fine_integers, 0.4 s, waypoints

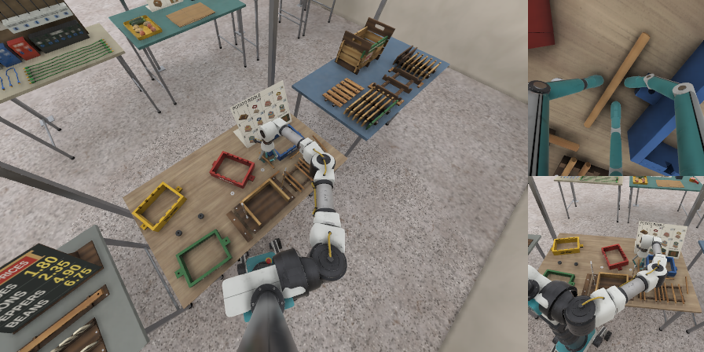R 704 -207 12, 0 0 -100, 42 -91 0, 36, tips 0 -27 199, 18 10 199, -22 13 199. Base. Camera 98 -23 1052, 42 -11 -90, -26 -97 0
70376,-20719,1153,30648,6808,-65,3593,0,-2693,19941,1788,1004,19907,-2236,1256,19923,0,0,0

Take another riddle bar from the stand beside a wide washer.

68291,-21055,4288,31227,3077,36,1303,0,-1213,19637,420,243,19511,-697,433,19521,5,-6,-1
